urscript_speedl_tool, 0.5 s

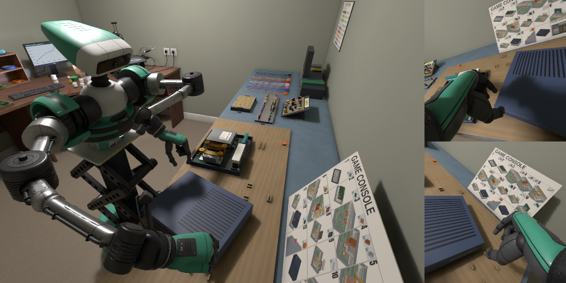R -30 516 278, 12 95 28, 98 -15 10, 20, tips 15 23 124, 15 72 125, 7 43 74, -10 40 66, -22 39 59. L -126 513 629, 15 96 -25, -99 14 -6, 20, tips 15 -22 125, 15 -72 126, 6 -43 74, -10 -40 66, -22 -39 60. Base. Camera 644, -1 55 83, 100 1 0

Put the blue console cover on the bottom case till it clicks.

speedl(in_tool([0.000, 0.000, 0.000, 0.00, 0.00, 0.00]), a=5) # right
rq_move(202) # right
set_thumb([0.000, 0.000, 0.000]) # right
set_index([0.000, 0.000, 0.000]) # right
set_middle([0.000, 0.000, 0.000]) # right
set_ring([0.000, 0.000, 0.000]) # right
set_little([0.000, 0.000, 0.000]) # right
speedl(in_tool([0.000, 0.000, 0.000, 0.00, 0.00, 0.00]), a=5) # left
rq_move(201) # left
set_thumb([0.000, 0.000, 0.000]) # left
set_index([0.000, 0.000, 0.000]) # left
set_middle([0.000, 0.000, 0.000]) # left
set_ring([0.000, 0.000, 0.000]) # left
set_little([0.000, 0.000, 0.000]) # left
set_base([-0.006, -0.007, 0.142])
